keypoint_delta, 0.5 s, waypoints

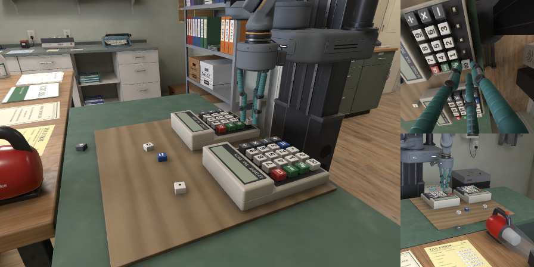R 144 255 647, 1 100 0, 59 0 81, 27. Camera 328, 0 43 90, 100 0 0

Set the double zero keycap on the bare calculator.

R500504500491500488509500512
